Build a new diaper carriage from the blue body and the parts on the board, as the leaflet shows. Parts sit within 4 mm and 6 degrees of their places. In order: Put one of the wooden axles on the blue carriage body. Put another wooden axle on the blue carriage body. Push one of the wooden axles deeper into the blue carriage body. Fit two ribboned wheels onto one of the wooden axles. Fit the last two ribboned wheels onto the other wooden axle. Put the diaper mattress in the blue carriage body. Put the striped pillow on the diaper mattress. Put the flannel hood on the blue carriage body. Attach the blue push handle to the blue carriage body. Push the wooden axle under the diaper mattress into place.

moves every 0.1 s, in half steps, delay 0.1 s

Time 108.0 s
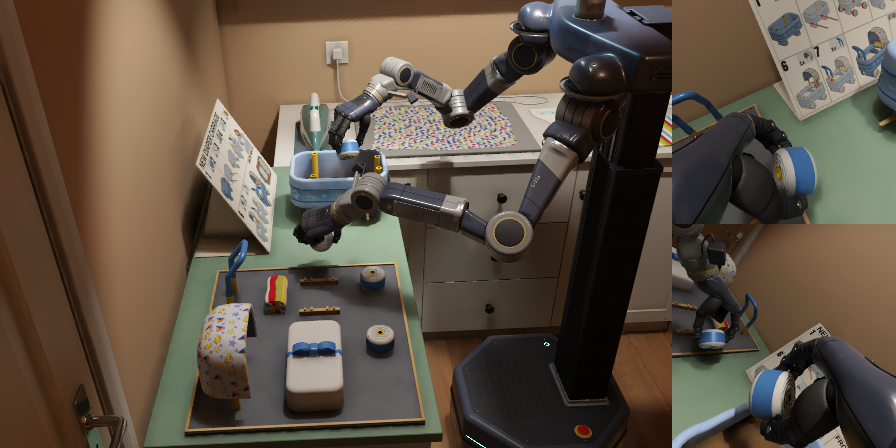C532 R502684645469593479428463441050t515510625i524577625m506575625r490542556l478542551e585690712 L485720592498592540600505493051t516488624i524422625m507422625r490457556l478458551e584685534

R474498585478522479500e512494520 L470520593524488493500
R474498585478520481500e507488522 L480526588516490496500
R474498585476520481500 L488530578508494498500
R474498585476520479500 L497528562504498500500
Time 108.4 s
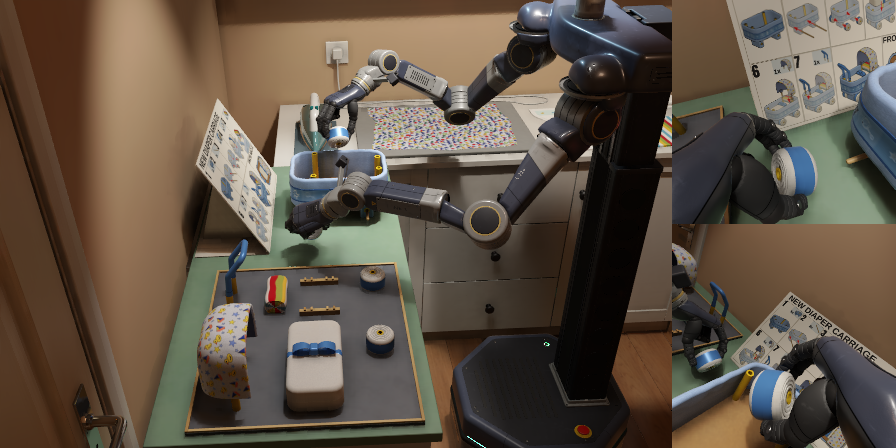C532 R497684661478592469416466458050t515510625i524577625m506575625r490542556l478542551e588689716 L479724610499585552600500500051t516488624i524422625m507422625r490457556l478458551e576686546

R472500585478520479500 L501520542
R472506583478520481500 L504510520
R472516581478520479500
R468536577483520478500 L502498498
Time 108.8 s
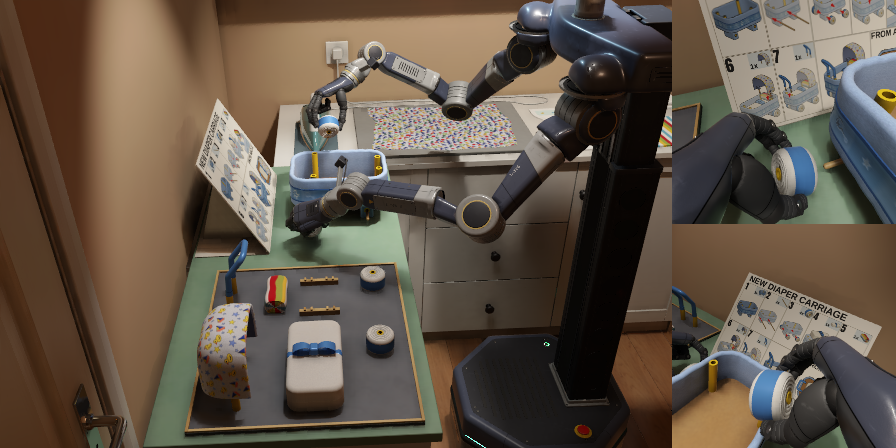C532 R490685680486588455406474477050t515510625i524577625m506575625r490542556l478542551e588687719 L478729621499584554600500501051t516488624i524422625m507422625r490457556l478458551e574686553

R466560571487520478500
R467580557492516480500e484486502
R469590543496512482500e480486496
R471594533500512484500e474488487
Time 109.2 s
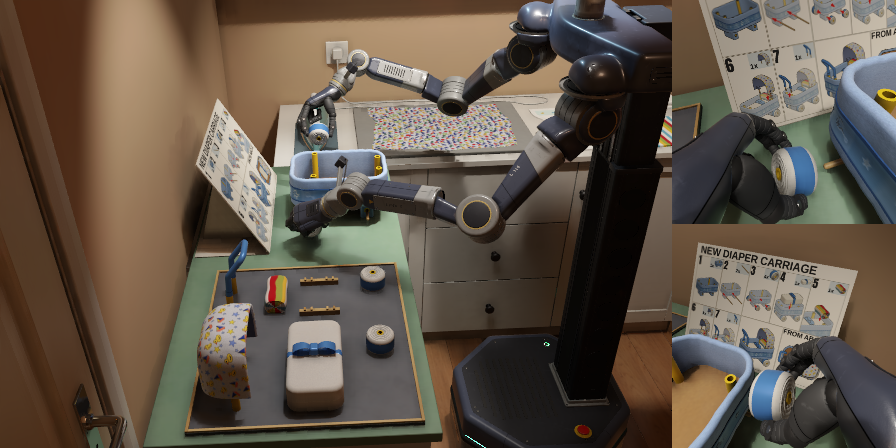C532 R482700697495584446401491494050t515510625i524577625m506575625r490542556l478542551e585684720 L478729621499584554600500501051t516488624i524422625m507422625r490457556l478458551e574686553

R475594521500510486500e472490481
R486592502500506492500e481502478 Lt501476496m499510498
R494582484
R501566478502502500500t503523497i498488498r500501500
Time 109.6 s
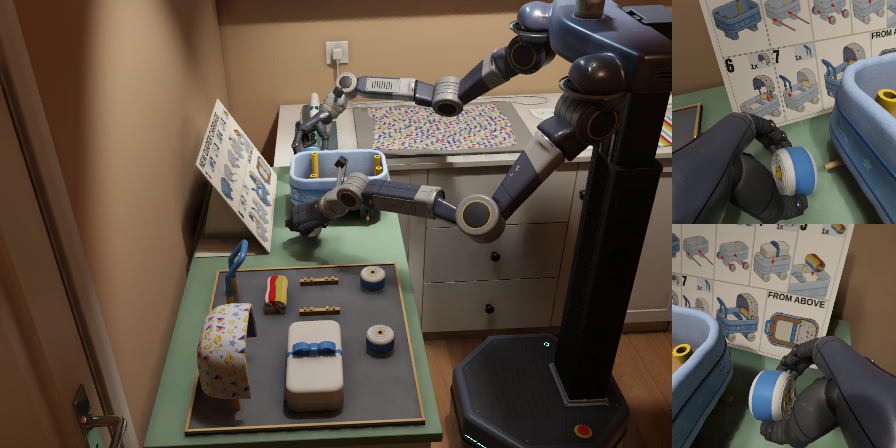C532 R477719700500584445400500499050t515510625i524577625m506575625r490542556l478542551e580682716 L478729621499584554600500501051t516488624i524422625m506422625r490457556l478458551e574686553

R502546482
R502524488502500500500
hold
hold
